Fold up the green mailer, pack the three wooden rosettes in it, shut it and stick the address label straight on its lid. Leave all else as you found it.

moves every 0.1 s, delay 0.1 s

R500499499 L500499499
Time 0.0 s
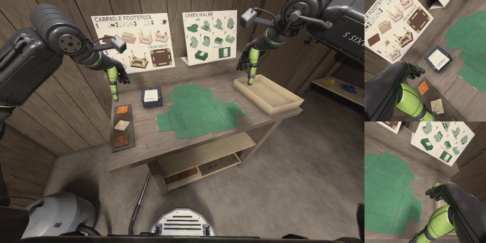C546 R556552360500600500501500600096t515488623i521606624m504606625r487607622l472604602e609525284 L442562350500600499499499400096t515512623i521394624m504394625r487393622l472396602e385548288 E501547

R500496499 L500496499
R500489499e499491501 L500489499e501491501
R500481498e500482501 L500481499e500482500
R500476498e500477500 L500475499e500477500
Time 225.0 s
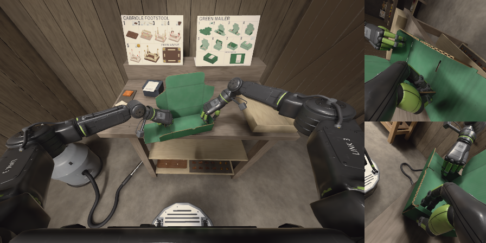C548 R536625361501600501402501479011t517532623i523557623m505559623r490543556l478542551e591558306 L477632361502590543400500503000t513467624i522456623m505454622r490456556l478458551e397574296 E500549

Rt500515495i499496499m501496499
R500515500t499513496i499497499m501497499
R500516500t499511497i500497499m500498500
R501515500t500510498i500497500m500498500
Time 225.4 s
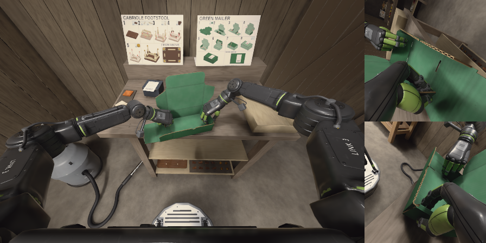C548 R535627361501600501402501478015t516530624i523559624m506560624r490544555l478542550e590559306 L477632360502590543400500503000t514467624i522456623m505454622r490456556l478458551e397574295 E500549

R501513500t501509498i500497500m500498500
R502513499t500509498
Rt500509498i499497499m500498500
Rr499500502
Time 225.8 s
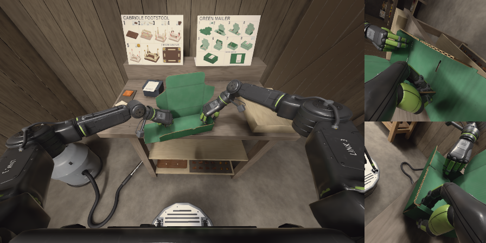C548 R535628361501600502402502478017t516529624i523560625m506561624r490543554l478542550e590559306 L477632360502590543400500503000t514467624i522456623m505454622r490456556l478458551e397574296 E500549

Rt500509498i499498499m500499500l501500501
Rr500499502
Rt500508498
hold
Rr500500503
R503511499t500506499i500498500r500500502
R502508499t500502500i500499500m500499500r500500501
R502505499t500499500i500501500m500501500
R501502499t500497500i500503500m500503500
R500499500
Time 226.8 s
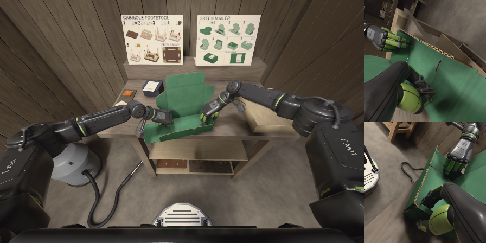C548 R535627361502600502402502478020t515527625i523562625m507562625r490543554l478542551e590559306 L477632360502590543400500503000t514467624i522456623m505454622r490456555l478458551e397574295 E500549

R500496500t500499500
R500493500t500501500
R500491499r500500499e502492499
R500491499
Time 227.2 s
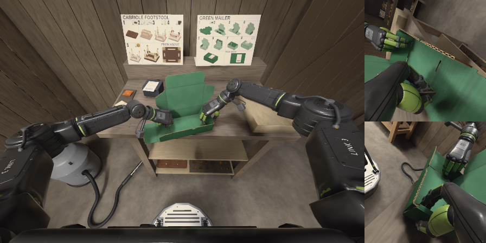C548 R535626361502600501402502479023t515526624i524564625m507565625r490543555l478542551e590557306 L477632360502591542400500503000t514467624i522456623m505454622r490456555l478458551e396574295 E500549

Ri499499499
R499498500m500499500
Ri500498499
hold
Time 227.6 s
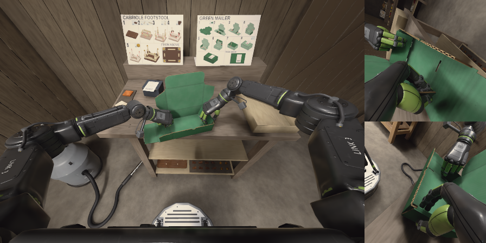C548 R535624360502600501402502479023t515526625i523564625m507565625r490543554l478542551e591557306 L477632360502591542400501503000t514467624i522456623m505454622r490456555l478458551e396574295 E500549

R500499500500501499500t500499500i500501500m500500499
R500498499501504496500
R500497498503508493500t500497499i500504500m500503499r500499502l500499501
R500496497504509492500i500504500m500504500r500498506l500498504
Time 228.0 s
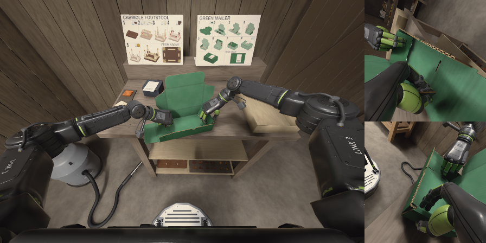C548 R535623360506600502402506483025t515525625i523565625m507566624r490543554l478542551e592554305 L477632360502591542400501503000t514467624i522456623m505454622r490456555l478458551e396574295 E500549

R501496498504509491500t500497500i500505501m499505501r500498505l500499503
R501496498504510491500m499504501r500499507l501498503
R500496498504510491500t500497500i501505500m499505500l501499504
R499497497505512492500t500498500r500500504l501499504e500481499
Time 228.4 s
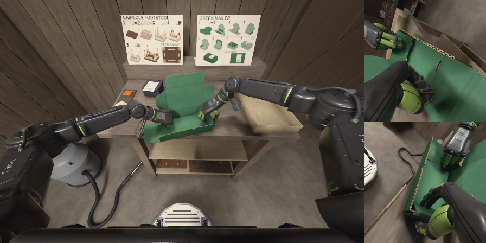C548 R536622360520598506402520498035t515522624i523570626m506574626r490541562l478539555e594548304 L477632360502591542400500503000t514467624i522456623m505454622r490456555l478458551e396574295 E500549

R498498496507514492500t500496500i500505500m500504499
R499497496507515493500r500500502l500500502
R499497496507515494500
R498499496507516496500m500498500
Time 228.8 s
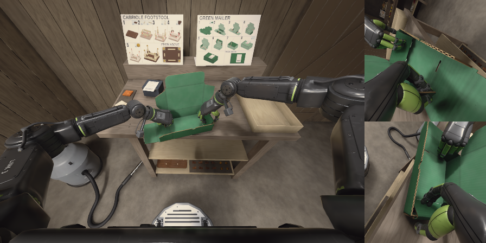C548 R536621358533594510407530521044t515518624i523576625m506580625r490541565l479539559e593538303 L477632360502591542400500503000t514467624i522456623m505454622r490456555l478458551e397574295 E500549

R498500495507517498500t500496500i500503500m500500501
R498500495507517499500e502496498
R498501495507516500500m500499500e505504498
R498501496506515501500t500499500
